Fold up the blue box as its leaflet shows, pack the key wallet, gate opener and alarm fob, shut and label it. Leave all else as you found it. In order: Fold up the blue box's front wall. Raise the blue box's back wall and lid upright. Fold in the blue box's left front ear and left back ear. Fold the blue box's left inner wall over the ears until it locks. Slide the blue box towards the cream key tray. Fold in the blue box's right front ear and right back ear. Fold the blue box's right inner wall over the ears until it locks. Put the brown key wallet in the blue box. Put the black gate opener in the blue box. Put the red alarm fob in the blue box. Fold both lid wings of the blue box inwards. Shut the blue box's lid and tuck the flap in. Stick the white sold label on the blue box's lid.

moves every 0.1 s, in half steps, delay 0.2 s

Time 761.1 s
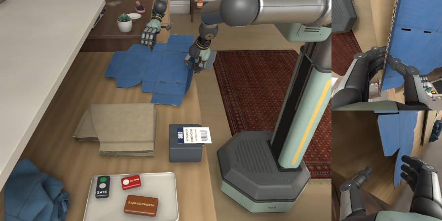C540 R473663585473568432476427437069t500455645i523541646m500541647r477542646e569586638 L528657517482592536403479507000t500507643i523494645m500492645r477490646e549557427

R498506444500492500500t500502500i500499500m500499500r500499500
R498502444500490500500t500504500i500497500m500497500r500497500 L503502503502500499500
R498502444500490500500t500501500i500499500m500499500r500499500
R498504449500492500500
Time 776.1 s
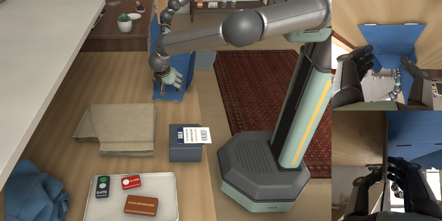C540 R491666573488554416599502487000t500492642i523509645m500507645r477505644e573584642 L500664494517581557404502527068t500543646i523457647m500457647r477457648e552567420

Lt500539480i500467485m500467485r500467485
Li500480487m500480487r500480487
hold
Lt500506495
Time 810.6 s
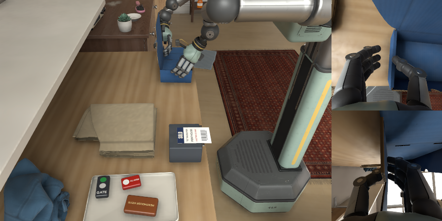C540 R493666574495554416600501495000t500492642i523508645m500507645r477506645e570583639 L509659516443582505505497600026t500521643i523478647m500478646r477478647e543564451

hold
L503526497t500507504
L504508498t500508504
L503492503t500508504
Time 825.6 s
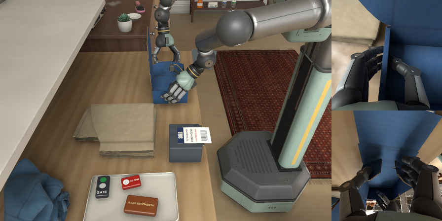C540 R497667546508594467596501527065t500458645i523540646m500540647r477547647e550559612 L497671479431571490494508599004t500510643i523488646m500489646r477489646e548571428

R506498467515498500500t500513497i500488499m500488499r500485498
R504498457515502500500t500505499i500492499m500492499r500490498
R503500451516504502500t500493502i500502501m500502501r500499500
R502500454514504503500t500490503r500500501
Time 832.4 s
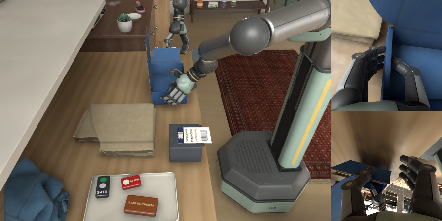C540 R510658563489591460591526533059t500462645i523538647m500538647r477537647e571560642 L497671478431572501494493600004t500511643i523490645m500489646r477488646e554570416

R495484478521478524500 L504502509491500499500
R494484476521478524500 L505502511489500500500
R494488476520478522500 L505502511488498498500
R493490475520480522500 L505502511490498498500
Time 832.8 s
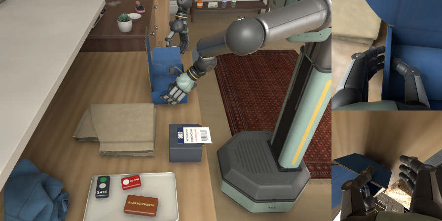C540 R508654559479593470580534549059t500461645i523538647m500538647r477537647e568556639 L497671478430572497494499600004t500511643i523490645m500489646r477489645e553572418

R493492473522478521500
R495494472522478521500
R494494470522478521500
R494496470523478518500e451478416
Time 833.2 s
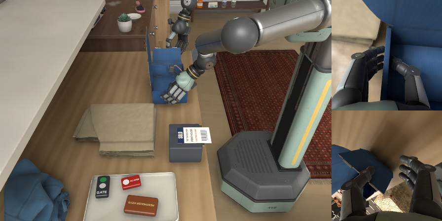C540 R506652553468593481565536567059t500461645i523538647m500538647r477537647e563551631 L497671479431572493494504600004t500511643i523489646m500489646r477489645e551573423

R492498471523478518500
R493498473519480518500
R498500486510488509500
R500500500503496503500 Lr500512495
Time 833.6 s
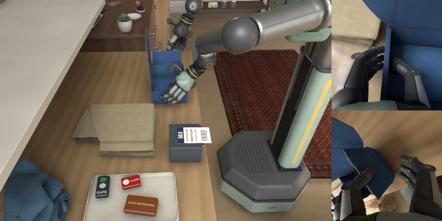C540 R504651545456589490545532583059t500461645i523538647m500538647r477537647e555546617 L497671479431572493494504600004t500511643i523489646m500489646r477489645e551573423

hold
hold
hold
hold
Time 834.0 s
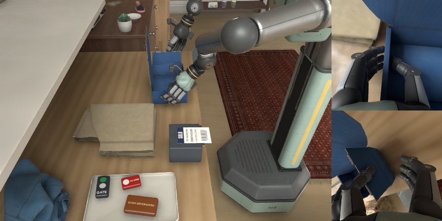C540 R503650545455589490543531585059t500461645i523538647m500538647r477537647e555546616 L497671479431572493494504600004t500511643i523489646m500489646r477489645e550573423

hold
R502502504
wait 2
R495502493509492507500
R490502482519482514500
R488504477522478515500
R488504477522478515500
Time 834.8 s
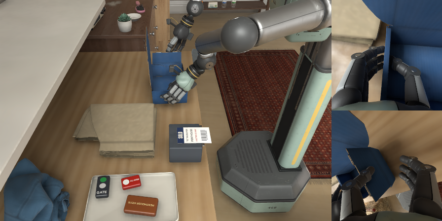C540 R502650544452588492539529588059t500462645i523538647m500538647r477537647e554545614 L497671479431572493494504600004t500511643i523489646m500489646r477489645e551573423

R488508477520478516500
R486512478519476518500t500496501
R486516478519476518500
R486520478518476516500t500495501e478532442
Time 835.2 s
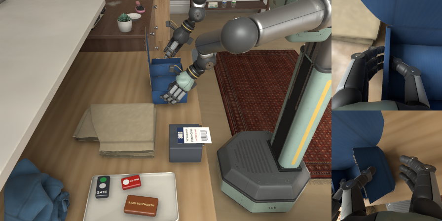C540 R499651538443582497520518596056t500464645i523538647m500538647r477537647e550544604 L497671479431572493494504600004t500511643i523489646m500489646r477489645e550573423

R484526478518478516500t500495500e477554456
R485534485516482517500t500499500i500498500m500498500r500498500e479564466
R487540490513486514500t500503500m500499500r500499500e482556464
R490542496508490514500t500509499i500496500m500496500r500496500e484556468
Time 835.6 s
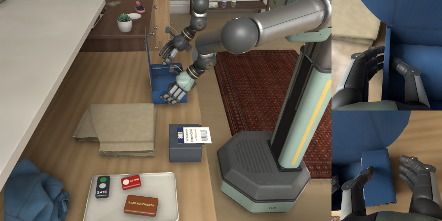C540 R495656533432574497500505600059t500461645i523537647m500537647r477537647e546552596 L497671479431572493493504600004t500511643i523489646m500489646r477490645e550573423

R494528501504496509500t500515497i500493499m500493499r500493499e491544480
Rt500499500i500499500m500499500r500499500
hold
Rt500492501
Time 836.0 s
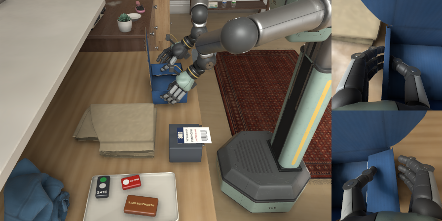C540 R493662531428569496495501600046t500469644i523533646m500533646r477532646e544558594 L497671479431572493494504600004t500511643i523489646m500489646r477490645e550573423

Rt500494501m500501500
Rt500495501
hold
R500506504t500502500i500497500m500497500r500498500
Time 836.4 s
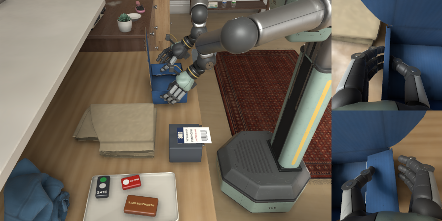C540 R493662532428569496495501600055t500462645i523534647m500535647r477534647e544559595 L497671479431572493494504600004t500511643i523489646m500489646r477490645e550573423

R492522506502498504500t500505500i500496500m500496500r500496500e495536489
R485538506501496506500t500508500i500494500m500494500r500494500e496558502
R486546513t500510500i500495500m500495500e498562505
R489540515499498503500t500501500i500494500m500495500r500495500e501548502
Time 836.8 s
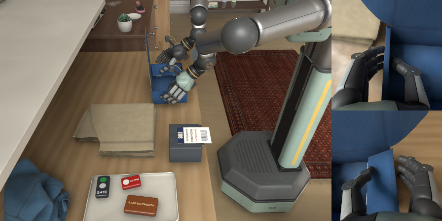C540 R491665532427568495494500600052t500463645i523532647m500532647r477532647e544561595 L497671479431572493494504600004t500511643i523489646m500489646r477490645e550573423

R495524513t500498500i500494500m500495500r500495500e501532493
R499510509i500494500m500495500r500495500
R501502508m500495500r500495500
R501500508t500506499i500498499m500499499r500499499
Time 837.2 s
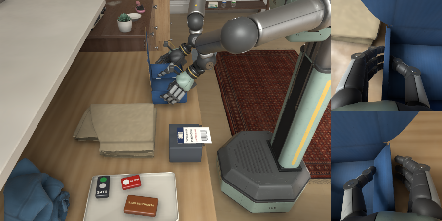C540 R489671533426567494493501600044t500465645i523525647m500526647r477527647e545569600 L496671479431572493493504600004t500511643i523489646m500489646r477490645e550573423

R501502508t500516496i500495498m500496498r500496498 L505502502
R501502508t500525493i500491497m500491497r500492497
R501502508t500528491i500489497m500489497r500489497 L505502502
hold
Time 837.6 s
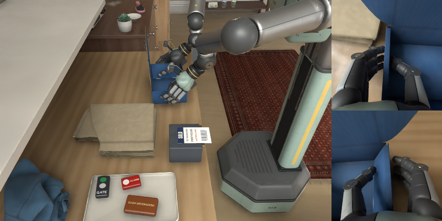C540 R489671534426567494493501600036t500469644i523521646m500522645r477522645e545569601 L497671479431572493494503600004t500511643i523489646m500489646r477490645e550574423

Rt500519493i500491498m500491498r500491498
Rt500514495m500494499r500495499
Rt500517494i500490497m500493498r500494499
R504500509498502501500t500519493i500490497m500492498r500493499e500516489
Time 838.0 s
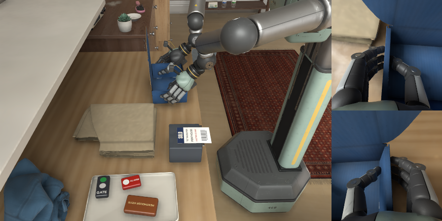C540 R489671534426567494493501600018t500480642i523515645m500515644r477514644e545569601 L497671480431572493494503600004t500511644i523489646m500489645r477490645e550574423

R505498511t500521492i500489496m500491497r500492498e498520501
R505498513497502499500m500491498
R503498512496502500500t500522491 Lt500480490r500510496
R502500510492502501500i500490497
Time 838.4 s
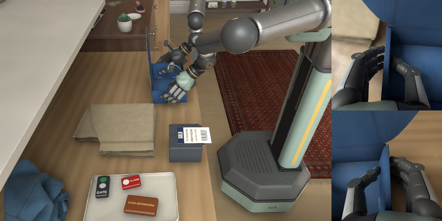C540 R490670535426567494493502600017t500479643i523513645m500513644r477513644e546570603 L497671480431572494494503600004t500511644i523489646m500490645r477490645e550573423

R500500511492500501500
R500500511492500501500i500491497e502510499
R499498509492500501500e503514501
Rt500522490i500492497m500492497r500491497e497514497
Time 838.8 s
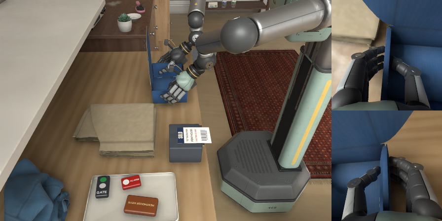C540 R490670535426567490494508600015t500479643i523511645m500512645r477513644e547569606 L497671480431572494494503600004t500511644i523489646m500490645r477490645e550573423

Rt500521491i500492497m500492497r500490497
Ri500492497m500492497r500490497
Rm500492497r500490497
Rt500517492i500493498m500492498r500490497
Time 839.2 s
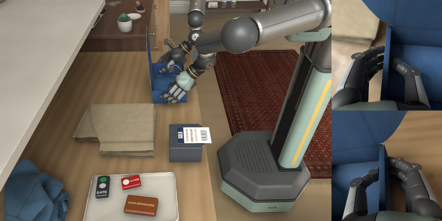C540 R490670536426567488494510599006t500486642i523508644m500509644r477510644e548570609 L497671480431572493494503600004t500511644i523489646m500490645r477490645e550573423

hold
R502502504501500502500m500493498r500491497
R501502502509500505500t500516493i500494498
R501504502514502507500m500494498r500492498
R503504501515502509500i500494498r500493498
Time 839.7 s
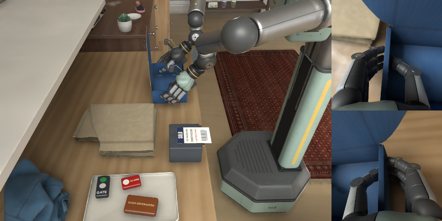C540 R490670536425566490494507600005t500486642i523507645m500508644r477509644e548570608 L497671479431572493494503600004t500511644i523489646m500490645r477490645e551573423

R503504501515500511500t500516493m500495498r500494498
R501504502514500512500r500496498
R499506503512502512500t500516493
R499508503513504514500
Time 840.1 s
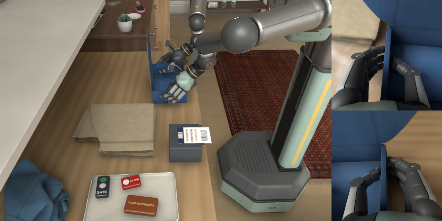C540 R490670536423563496493498600005t500485643i523508645m500508644r477507644e546572604 L497670479431572493494503600004t500511644i523489646m500490645r477490646e550573423

R501510502511504515500t500516493i500492496r500498499
R501510502506504515500r500499500
Ri500491496m500496498
R499512503
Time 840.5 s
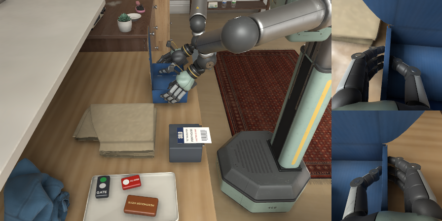C540 R490670536421562498491491599005t500485643i523509646m500507644r477506643e546573602 L497670479430572493494504600004t500511643i523489645m500490645r477490646e550573423

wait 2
R501510502499506513500t500515494
R503510503494506511500t500511496i500493497m500498499r500500501
R503508503493508509500t500504499i500498499m500499500r500499500
R505506502493508509500t500499500i500501500m500499500r500500499
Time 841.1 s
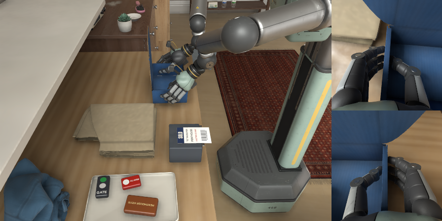C540 R490670536422562498491493599005t500485643i523509646m500508644r477506644e546572602 L497670479431572493494504600004t500511644i523489645m500490645r477490646e551573423

R505504502493506509500m500501500r500500499
R508500503493504505500i500501500r500501499
R515482504496504495500t500500499i500502500m500501500r500501500
R518458507499502483500t500498499i500504500m500503500r500503500
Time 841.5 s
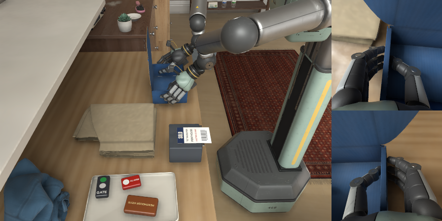C540 R491670536422562496494499600008t500483644i523510646m500508645r477507644e546572604 L497671479431572493494504600004t500511644i523489646m500490645r477489646e551573423

R524442511502502473500t500493500i500509501m500510501r500510502
R528438514502502469500t500491500i500511500m500512501r500512502
R529450522501502471500t500491500i500509500m500510501r500511502
R526472530501500478500t500494500i500505500m500506501
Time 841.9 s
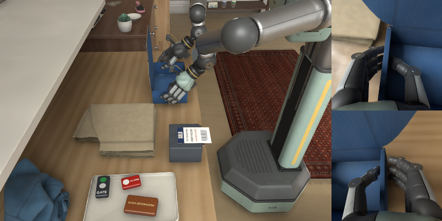C540 R494663537430572496495500600015t500479644i523513646m500512645r477511644e548570609 L497671479431572493494503600004t500511643i523489646m500489646r477490646e551573423

R518500527501500487500t500499500m500503501r500504501
R509518520501500493500t500505500
R504524514t500510499
R501522508t500513499i500501500m500501500 Lr500512494
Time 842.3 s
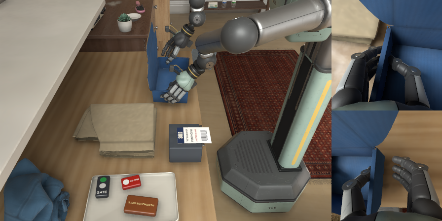C540 R499657541444583497495501600043t500461645i523522646m500522646r477521646e550565613 L497671480431572494494503600003t500510643i523488646m500489646r477489646e550573423

R503522507t500514498
R503522507t500516498
R501516508t500516497
Rt500517497
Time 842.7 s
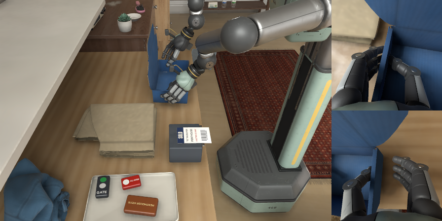C540 R499661541444583497495500600041t500464646i523522646m500522647r477522647e550567613 L497671480431572494494503600004t500510643i523490646m500489646r477489646e550573423

Rt500517497
Rt500518496 Li500508497r500513494
Rt500518496
Rt500518495
R502506510t500518495
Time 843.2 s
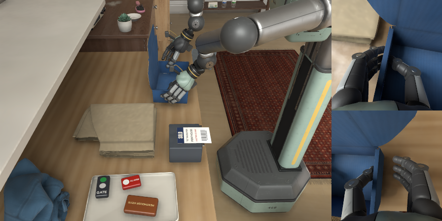C540 R499662541444583497495501600037t500468646i523523646m500523647r477522647e550568613 L497671480431572494495503600004t500511643i523490646m500490646r477489646e550573423

R503510507t500519495 L502502495496498502500
R502512506
R501512502t500518495 L503504492496498500500
R500510496
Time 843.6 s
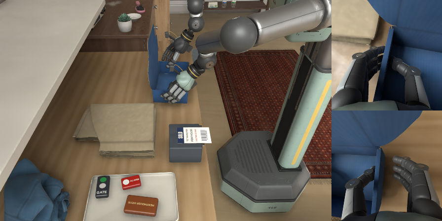C540 R499663540444583497495501600033t500472645i523523646m500523647r477522647e549569612 L497671480430572494495504600004t500511643i523490646m500490646r477489646e550573424

R502508488 L502504495496496500500
R508496488501504502500
R517476495501512502500t500509496
R526462500501516502500t500505497
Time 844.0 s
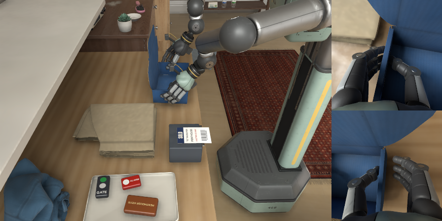C540 R499664537444583497496500600025t500480644i523523646m500523647r477522647e548570610 L497671480430571492495506600004t500511643i523490646m500490646r477489646e550574424

R532458504501516502500t500504498e485470450
R533466516500514500500t500503498e490458461
R530478531t500504498e497464484
R525492533501502497500t500506498
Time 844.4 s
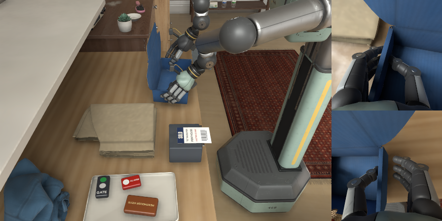C540 R505656537443582504508501600030t500475644i523523646m500523647r477522647e546563603 L497671480431572494496505600004t500511643i523490646m500490646r477489645e550573424

hold
Rt500514497
Rt500516496
Rt500518495
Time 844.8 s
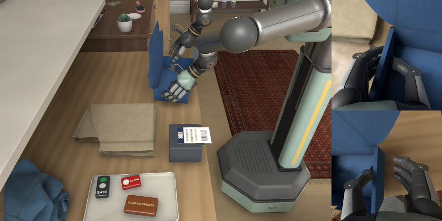C540 R507655540444583504509501600039t500466646i523523646m500523647r477522647e547560605 L498670481431572495497504600004t500512643i523491646m500490646r477490645e550573423

Rt500519495
Rt500520495
Rt500521494
Rt500522494
Rt500522493
Rt500523493
Rt500524492
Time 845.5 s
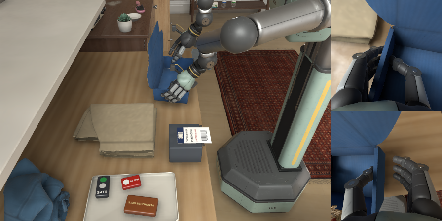C540 R507655540444583504509501600037t500468646i523523646m500523647r477522647e547560605 L498670481431572495497504600004t500512643i523491646m500491646r477490645e550573423

hold
Rt500524492
R504500514t500524492 Lt500477488i500509495m500510495r500510496
R499506513500498500500t500525491
R491514515501496502500
R487516516503496501500t500524491
R487518514502496499500t500524491
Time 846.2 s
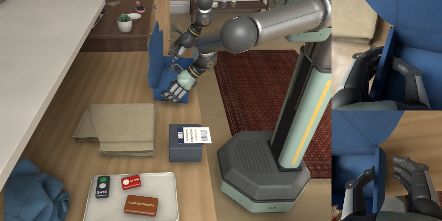C540 R506656540444583504508501600034t500471645i523523646m500523647r477522647e547561605 L497670481431572495496504600004t500512643i523491646m500491646r477490645e550573424

R487518514500496500500
R487518514501494502500
R487518514t500521492
R485520515502496499500t500511497m500499500r500499500
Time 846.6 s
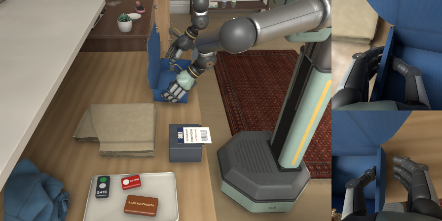C540 R503659539444583502505501600031t500474644i523523646m500523647r477522647e547563606 L497671481431572493495505600004t500512643i523491645m500491645r477490645e550574425

R487518514502496499500t500505500m500501500r500501500
R487516514501496502500t500502500i500503500m500503500r500504500
R492512508
R497508503500498500500t500505499
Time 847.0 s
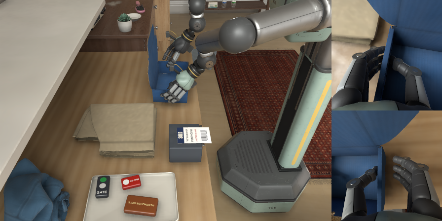C540 R500662540444583501502500600031t500474644i523523646m500522647r477522647e548565608 L497671480430571492495505600004t500512643i523491645m500491645r477490645e550574425

R500504500t500502499i500505500m500504500r500505500
R502502499t500504499i500502500m500502500r500502500
R502502499t500500499i500505500m500505500r500505500
R501504497t500502499i500501500m500501500r500501500
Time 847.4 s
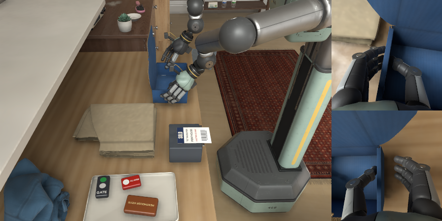C540 R498664539444583500500501600038t500472645i523527646m500527647r477527647e548566608 L497671480430571492494506600004t500512643i523491645m500490645r477490645e550574425

R503504497t500497499i500504500m500504500r500504500
R503502497t500499499i500501500m500501500r500501500
R502500495t500494500i500504500m500504500r500504500
R502500495t500491500i500506500m500506500r500506500
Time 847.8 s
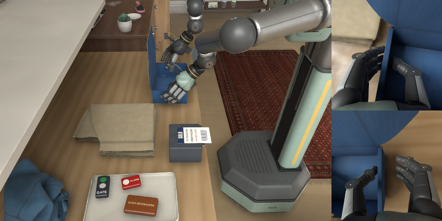C540 R498664539444583500500500600040t500472645i523529646m500529647r477529647e547566607 L497671479430571491494506600004t500511643i523490645m500490645r477489645e550574425

Rt500490501i500507500m500508500r500507500
Ri500506500m500506500
hold
hold
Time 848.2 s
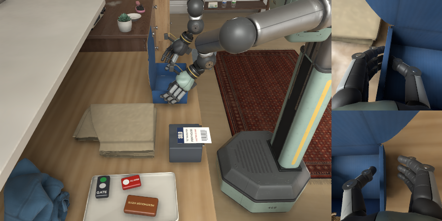C540 R498664537444583500500500600053t500465645i523535646m500535647r477535647e547566606 L496671479430571491494506600004t500511643i523490645m500490645r477489646e550574424

hold
hold
R508482499500502500500t500504500i500497500m500496500r500497500
R514462496500504500500t500504499i500498500m500498500r500498500 L505504502497500499500
R520458500500506500500t500513498i500494500m500494499r500494499
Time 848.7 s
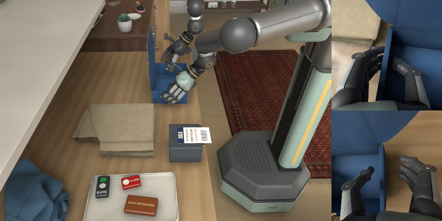C540 R499662537444583500501500600059t500461645i523538646m500537647r477537647e547565606 L496671479430571491494506600004t500511643i523490645m500490645r477489646e550574424

R520466511t500502500i500498500m500498500r500498500 L506504504497498499500
R519478518t500503500i500495500m500495500r500495500
R516492523t500503500i500494500m500494500r500494500 L506504504496500500500
R512502519t500504500i500491500m500491500r500491500
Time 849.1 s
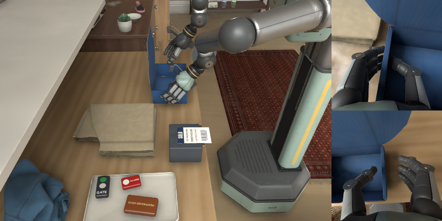C540 R502655538444583501503501600048t500468644i523534646m500533646r477533646e547561606 L496671479431571490494508599004t500511643i523490645m500490645r477489646e549574425

R507506512t500504500i500495500m500495500r500495500
Rt500504500i500495500m500495500r500495500 Lt500480489i500511495r500511495
Rt500504500i500496500m500497500r500497500
R503502503t500504500m500497500
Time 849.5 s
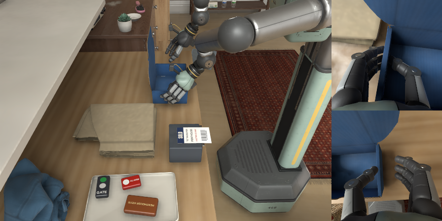C540 R504655541444583501503500600038t500471644i523527646m500526646r477526646e548561609 L496671479431571489494509599004t500511643i523489645m500489645r477489646e549574426

Rt500505499m500497499r500497499
Rt500513496i500494498m500493498r500493498
Rt500501500i500499500m500500501r500499500
Rt500503500i500498500m500499500r500499500
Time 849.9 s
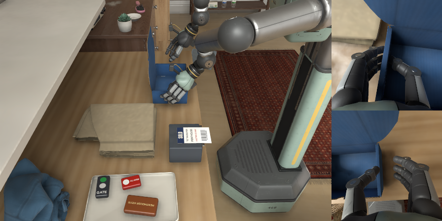C540 R504655541444583501503500600030t500475644i523523646m500523646r477523646e548561609 L496671479430571489494509599004t500511643i523490645m500489645r477489645e549574426

R502512504t500495502i500502501m500503501r500503501
R501524506r500502501
R501528506
R502524506t500498501
